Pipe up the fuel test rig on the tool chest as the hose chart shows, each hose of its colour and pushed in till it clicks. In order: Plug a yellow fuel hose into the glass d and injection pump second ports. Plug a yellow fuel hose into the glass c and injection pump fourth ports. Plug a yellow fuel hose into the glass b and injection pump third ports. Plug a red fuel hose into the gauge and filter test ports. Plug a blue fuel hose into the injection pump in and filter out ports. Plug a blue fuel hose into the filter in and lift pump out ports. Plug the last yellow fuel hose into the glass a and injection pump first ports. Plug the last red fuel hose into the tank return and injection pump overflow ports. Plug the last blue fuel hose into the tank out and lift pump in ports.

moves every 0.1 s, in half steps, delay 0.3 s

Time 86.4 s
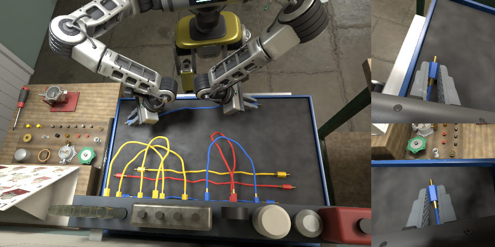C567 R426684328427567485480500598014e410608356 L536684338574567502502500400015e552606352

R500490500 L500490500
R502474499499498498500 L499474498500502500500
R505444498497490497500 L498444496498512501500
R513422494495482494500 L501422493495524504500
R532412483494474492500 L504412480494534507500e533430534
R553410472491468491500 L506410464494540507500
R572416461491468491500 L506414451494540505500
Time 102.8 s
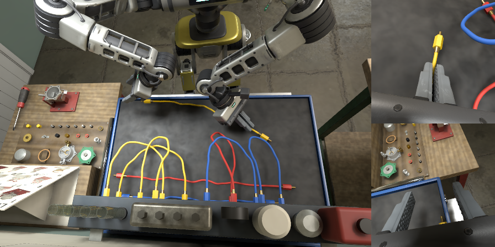C567 R427667349426567507509500600060e407596364 L531683318562567460446499416005e555606352

L512500517499482498500
hold
hold
L500498500
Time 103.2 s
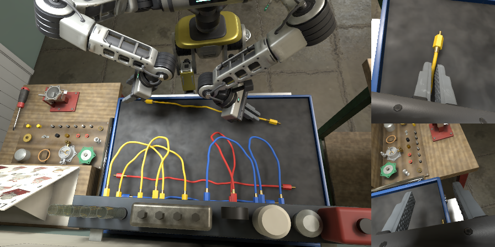C567 R427667349426567507509500600060e407596364 L537683327572567480473500404021e556608351

R504502500 L504486498
R515502500 L513470494500504500500
R547504496 L535452484500512500500
R576508494500500500520 L555440475500516500540
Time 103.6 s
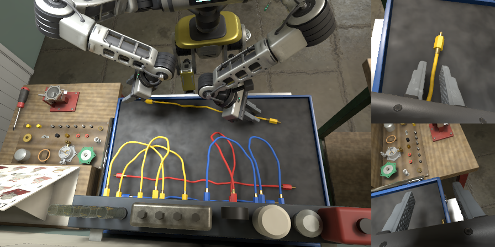C567 R428667349426567507509500600060e407596364 L537683327572567481474500403022e556608351

R579510495e578500463 L555448475501516502540
R560508497e567492479 L542462481500514500540
R530504498e542492492 L522478490499508498540
R508502499e513496499 L507492497500502500540
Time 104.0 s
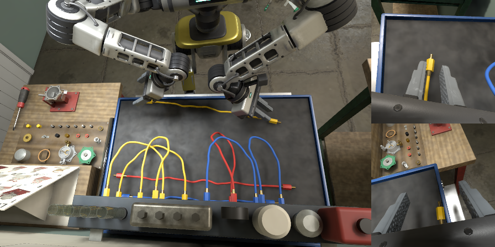C567 R439668348426567507509500600080e415597358 L545672323570567475466500406022e565601355

R500500500500500500500 L500500500500500500519
R500500500
hold
hold
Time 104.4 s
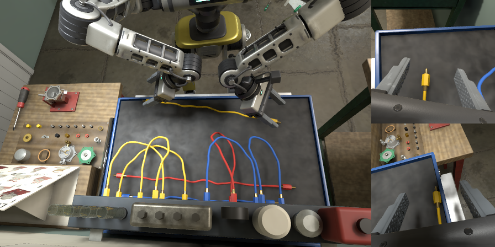C567 R445669348426567507509500600080e425595356 L549669321568567471461500408080e572597358

hold
hold
hold
R497500499
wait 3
R496514500500504500460 L501516502500494500460
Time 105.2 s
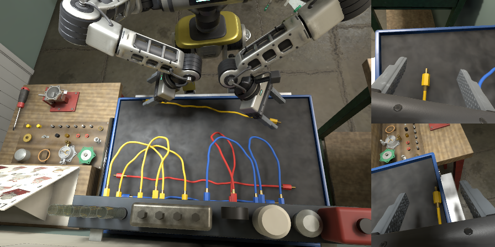C567 R445669348426567507509500600080e425595356 L549669321568567471461500408080e572597358

R489530500500506500460 L502532504500488500460
R487544501500506500460 L501546506500486500460
R489550500500506500481 L501552506500486500477e479528483
R494542501 L500546504
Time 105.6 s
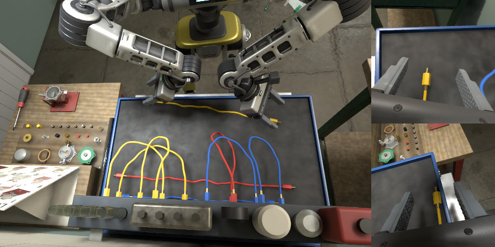C567 R444671348426567508511500599048e424596355 L549671322569567473464500407059e571598357

R497530499 L500536500
R499516494497500499500 L500526500500500500500
R499506487 L500518500
R497502484 L500510500
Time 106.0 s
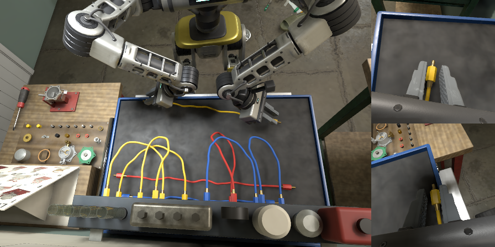C567 R442680348426567511514500599021e424602352 L549681323571567478471500404021e568604354

R497504479 L500504500
R497508484 L500504500
R498512490
R498514496
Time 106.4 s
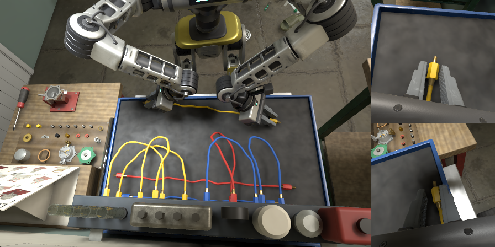C567 R442682345426567510514501599021e424603352 L549684323571567478471500404021e567606353

R500512500
hold
hold
R502502499502500499479 L500504500501500502479
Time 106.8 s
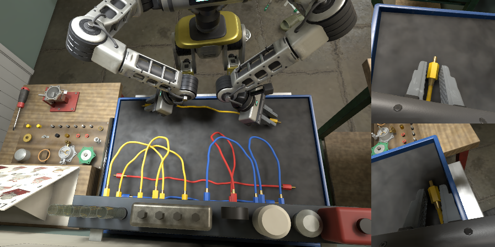C567 R441684343426567510514501599021e425605351 L549684323571567478471500404021e567607353

hold
R502502499
hold
hold
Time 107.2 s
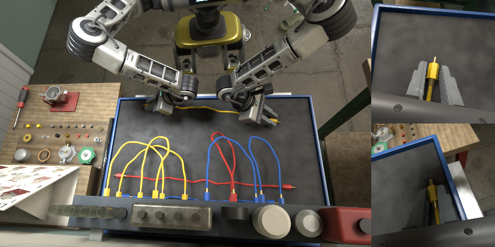C567 R441684344426567511514500599015e425605351 L549684323571567478471500404015e567607353

hold
R502490499 L500492500
R502476499499498498500 L499476498500502500500
R501448497500488500500 L497446497500510500500
R499424494500478500500e489448529 L493424494499518503500
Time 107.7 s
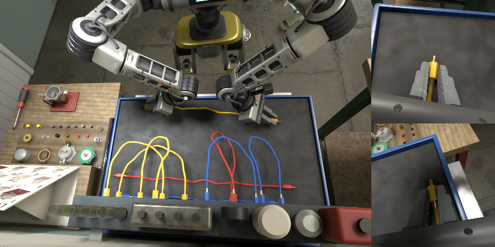C567 R441684343426567511514500599014e425605351 L549684323571567478471500404015e567607353

R497408479500466500500e484438538 L480410485497528503500
R494402463499456503500e476442544 L464404473495534504500
R494404448501452502500e471452544 L446404463495536504500
R496412438500454500500e471462542 L436410456496538506500
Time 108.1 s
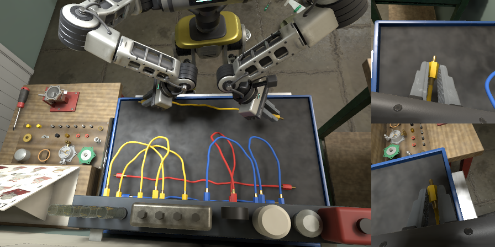C567 R441671342426567502502500600014e423599354 L548672322568568471462499408015e570600356

R497424429498452501500 L427424450496540506500
R499440426498450501500 L421440446496540506500
R501462420500446500500 L413464443495542504500e471494498
R504482417500444500500 L406484442494544507500e468502492
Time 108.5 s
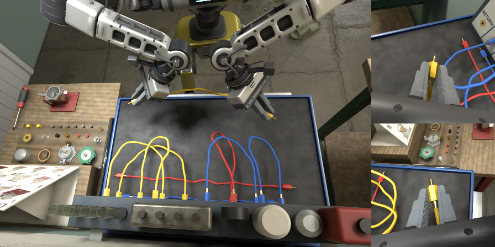C567 R440651330430567476468500595014e417588364 L536651313554569452438494422015e571590362

R506494416498442501500 L403496441494546507500
R510500414498442501500 L401500441494548507500
R510502414500442500500e463522510 L399502442494548507500
R508504415500442500500e464524512 L399504442494546507500
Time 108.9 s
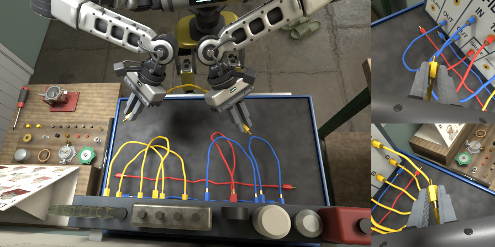C567 R441644313444567450434500575014e409587369 L517644301534569436417489445015e565588362

R509508417500442500500 L399508442495546509500
R509514417500442500500 L401514441495546509500
R508522415499450498500 L415522438494540507500e464544479
R505532419499460498500 L429532435496532506500
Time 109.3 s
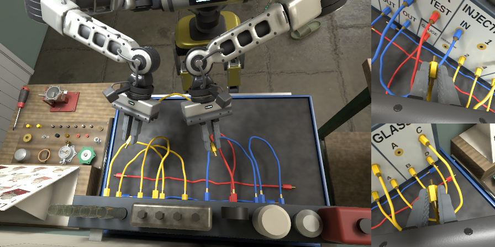C567 R443644295469566432409500541014e402592371 L496644288507567426404484476015e558594358

R502532427500476500500 L456532436497520503500
R500526436500488500500 L478526442499510503500
R503516457 L493516459
R503508477 L498510477
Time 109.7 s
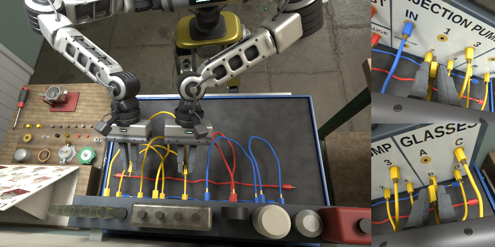C567 R444649277493566425400500509014e397600369 L479649275484565426402480503015e550604353

R500504491 L500504491
hold
hold
hold
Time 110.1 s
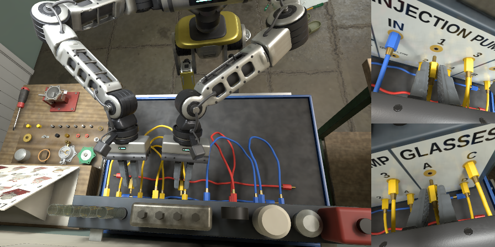C567 R444651269496566425400499505014e400603365 L477652267482565426402479506015e545611351

hold
hold
hold
R503502501
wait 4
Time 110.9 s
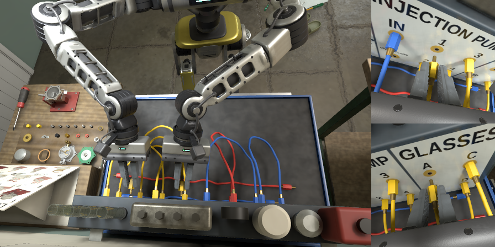C567 R444652269496566425400500506014e401603365 L477652267482565426402479506015e545611351

hold
R498498490 L500498489
R497498479499500498500 L497498479
R497500475e513500490 L497500473502500499500
R498502477e514498492 L497500475
R500498485 L500500485
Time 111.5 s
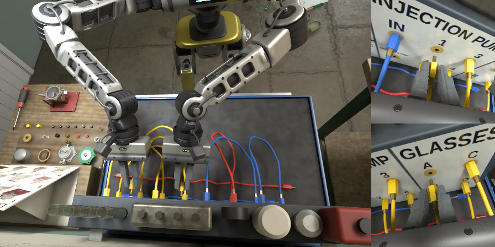C567 R444652268496566425400500506014e401603364 L477652266482565426402479506015e544611351

hold
R499500492
hold
hold
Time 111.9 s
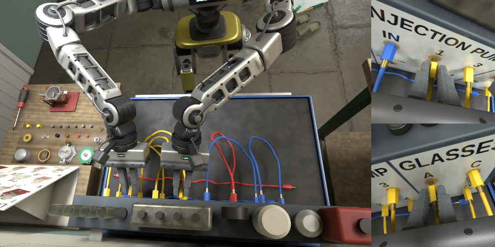C567 R443652265496567425400500506014e403603362 L477652263482566427402480505015e539615351

R499500487 L501500487
R497500479 L499500478
R497500475 L499500474
R498500472 L500502471
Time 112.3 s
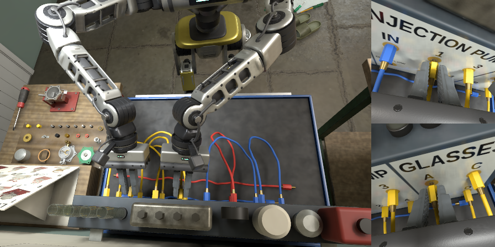C567 R443652264496566425400500506014e403603362 L477652262482566427402480505015e539615351

R498500472
R498500481
R498500490 L500500489
R499500498 L501500497
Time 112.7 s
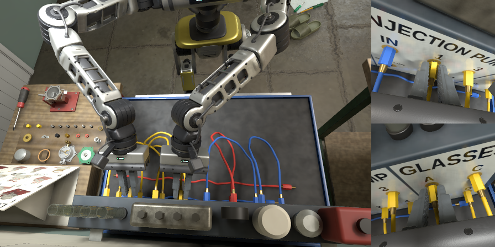C567 R443652263496567426400500506014e405604361 L476652261483567428402480505015e536617352

R500500500
L501500497
hold
L501500497498500501500
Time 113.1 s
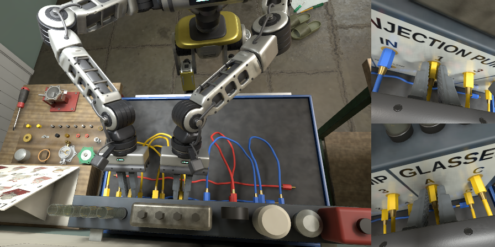C567 R443652263496567426400500506014e404604361 L477652261482566427402480505015e537616351

hold
hold
R499500498498500501510 L501500497500500500510
hold
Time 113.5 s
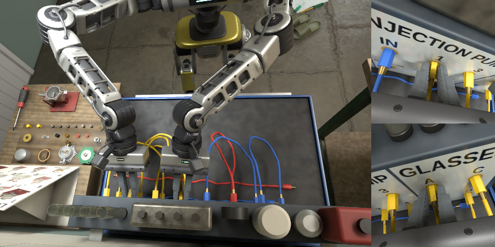C567 R443652263496566425400500506014e404604361 L477652261482566427402479506015e538616351

R500500500500500500500
hold
hold
hold
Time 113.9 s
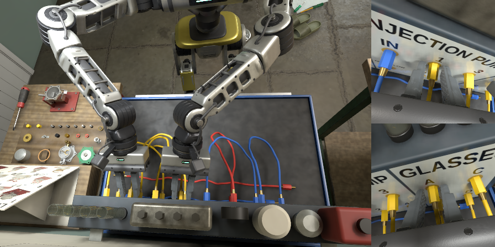C567 R443652262496566425400500506024e404604362 L477652260482566427402479506025e538616351

R499492507 L501492508
R501482517 L508480518
R511472530 L524470529499496498500e541458503
R521470537502500499500 L543470538499494498500e557448505
R535482539504500500500 L571478540500490496500e574448508
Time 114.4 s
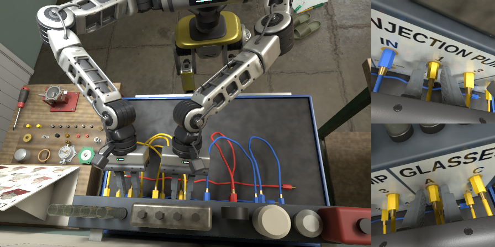C567 R443651263496566425400500506024e404603362 L477652261482566427402479506025e539615351

R550494537 L593488541501486493500
R559502535504500500500 L606494540503484492500
R561504534504500500500e529480491 L610496540503482492500
R562502536506500499500 L612496539502482490500
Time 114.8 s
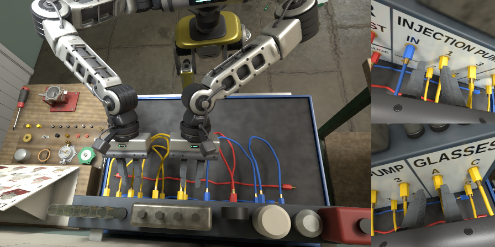C567 R447646270496567426400500506024e403600365 L486646268486565426402481502025e551605352

R562502536506500499500 L613496541502482490500e575472530
R562500536504500500500 L613496541502480490500e571474536
R559502535504500500475 L613496541502480490500e569480537
R559512535504500500500 L612498539503482492500e570486539
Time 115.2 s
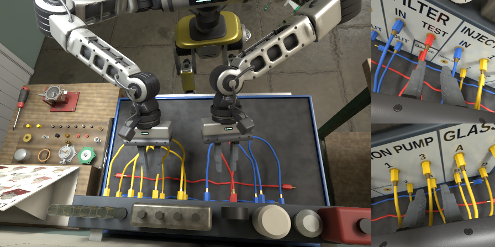C567 R460647278496569428400500506024e408596363 L509645277499567425401487489025e569598357

R561524534504498500500 L612496539503482492500
R561542534506498499500 L612496539502482490500
R556552532 L602496537502482490500
R543548527504500500500 L579498528501486493500
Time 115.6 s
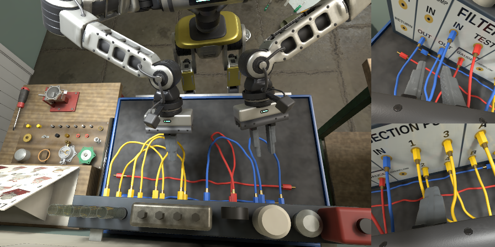C567 R474647285496572430400500506000e416593361 L533644286513567427403493476025e585594365

R528534518 L554498517500490496500
R514518507 L528500509
L508500503502498499500
R500500500
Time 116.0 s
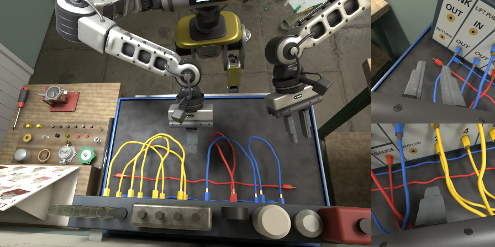C567 R485657292497574433400500505000e424595356 L554643294525566430406499465025e598594373

hold
L500500500
hold
R500498500
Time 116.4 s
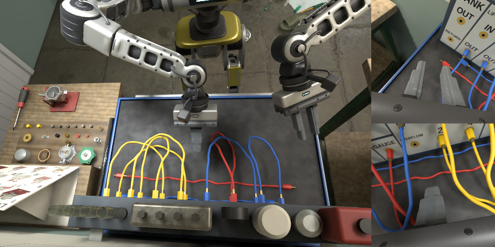C567 R487659293496574433400500505000e426595355 L557643295528567431407500463025e599594375

hold
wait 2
R500512485
R500528467
R501546449e521530479
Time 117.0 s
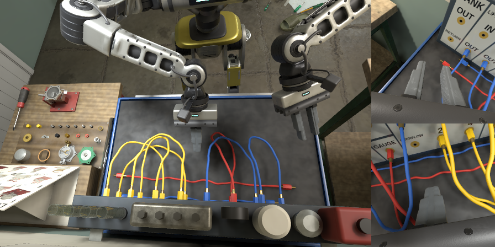C567 R487659293497574433400500505000e425595355 L557643295528567431407500463025e599594375

R501554438500502500500e527538477
R501558438e527544477 Le497494503
R498558446e523544479
R496552453
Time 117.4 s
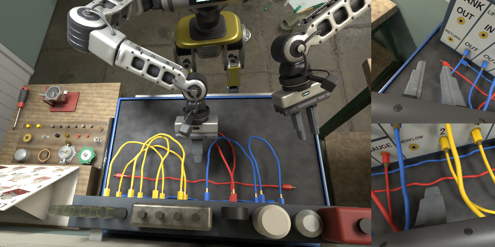C567 R487666285496574433400500505000e428599353 L557643295528567431407500463025e599594375

R498546461
R500538471
R499530483
R499522494
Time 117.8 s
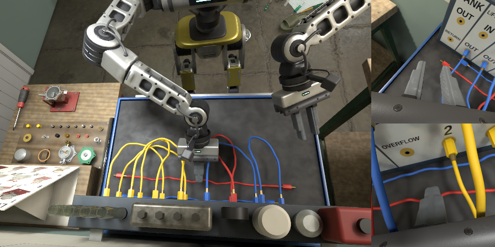C567 R487678274496575434400500506000e433608348 L557643295528567431407500463025e599593375

R501518502
R502510514 L507502506500494500500
R501504530 L513504514500484500500
R501502556504500500500 L519506522500474500500
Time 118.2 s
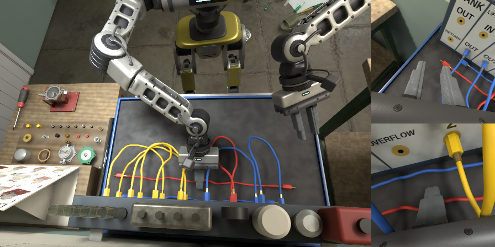C567 R487684271496574433400500506000e435614346 L557643295528567431407500463025e599593375

R504502577511500500500e481472511 L524510529500466500500
R505502594513500499500e482468513 L528510533500462500500
R505502603513500499500 L526510534500462500500
R504500606513500499500 L521508528502468499500
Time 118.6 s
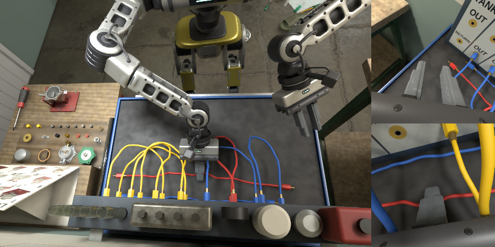C567 R487684279496576435400500506000e433612347 L560644299537567435413500450025e598593375

R506500607513500499500 L515508519502476499500
R507500604511500500500 L509504511500486500500
R506500605512500501500e501478508 L504502505
R506500605512502501500
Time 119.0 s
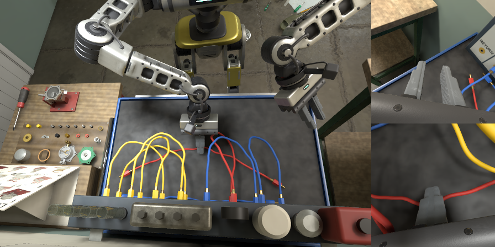C567 R488684301497581442400501505000e429606350 L565646305552567447429500430025e595592373

R507500602511502500500
R505500583508500499500
R503500560506500499500
R501500532
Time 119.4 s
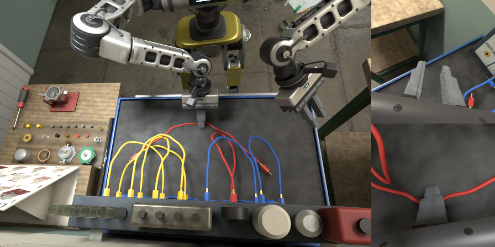C567 R490684324497586448400500506000e428602351 L566646306554567449432500427025e595592373

hold
hold
hold
hold
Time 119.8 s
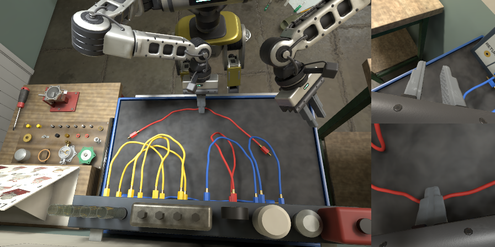C567 R490684335498587451400500506000e430601351 L566646306554567449432500427025e595592373

hold
R498490496 L498500501
R492478493498504501500 L496502502
R472468491497516503500 L484504503500498500500
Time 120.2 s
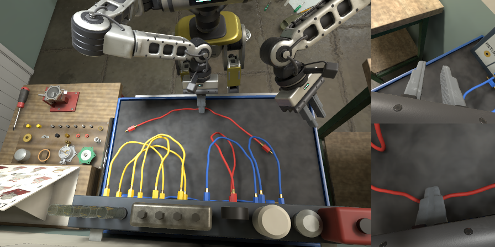C567 R490684335497587452400500506000e430601351 L566646306554567449432500427025e595592373

R447468493496530506500 L472508506500496500500
R422474498493542508500e480474520 L459510507500494500500
R407480503492552510500 L454510510500494500500
R401482503490556511500 L450506511500494500500
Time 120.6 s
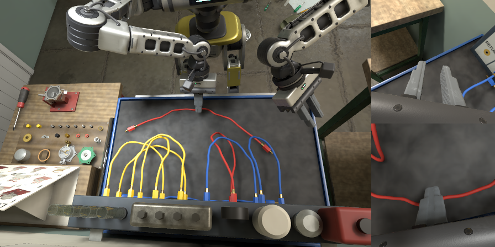C567 R486679333492587451401499514000e428599353 L564647307555567450432500426025e594592372

R401484503490558511500 L448504510500494500500e449490479
R400484506492558510500 L448500510500492500500
R400484508492556510500 L449500510502492499500
R402484507490556511500 L450504511502492499500
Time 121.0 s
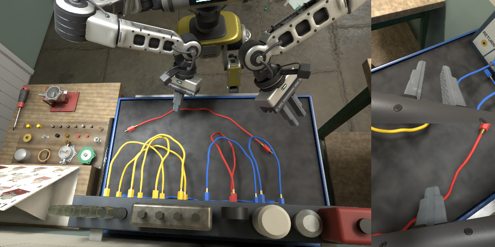C567 R466675334468582453414495550000e422594357 L554649309557567452436500423025e585591367

R404484506490556511540e470494520 L450514511500494500526
R406482505490556511540 L452534511500494500500
R413482506490556511540 L456556509500492500500
R433484506492556510523 L466578507500492500500
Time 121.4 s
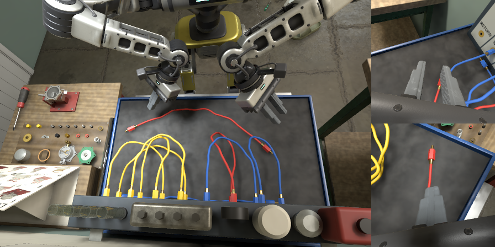C567 R445671335444576466442494581000e415594361 L543649311560567456440500420025e574590363

R456486505492552510500 L477586504500494500500e462542473
R479488503493540510500 L490572502500496500500
R495492502496528506500 L496550502
R499496503499514503500 L498526501
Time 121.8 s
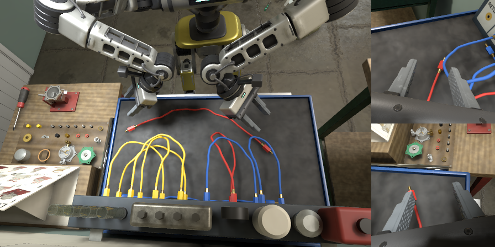C567 R428668336429570488481498598059e409593364 L534663313562567459445501417051e564596357

hold
R500500500
hold
L500502500500500500471
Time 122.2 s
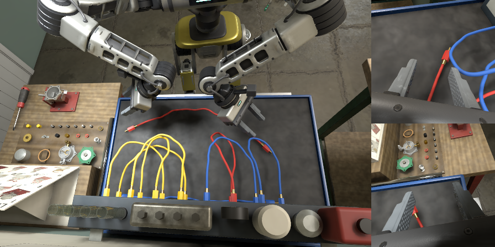C567 R427666337425567499498500600059e410594363 L533672313563567460446500416051e560602354

L498510496500506500500
L496520491501516502500
L492532488501524502500
L492538486500526500500
L493538490500522500500
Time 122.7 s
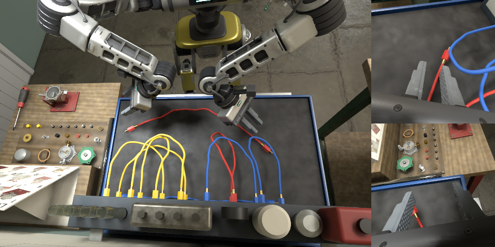C567 R427666337425567499498500600059e410594363 L533673313562567459445500417022e560603353

L497532493498514501500
L499524498
L500518500
hold
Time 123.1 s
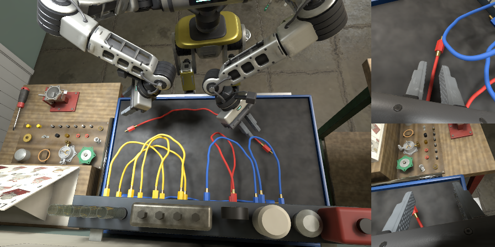C567 R427666337426567499498500600059e410594363 L532680310554567449431500427022e562605352

hold
L498502501503500501478
hold
L500502500500500500500
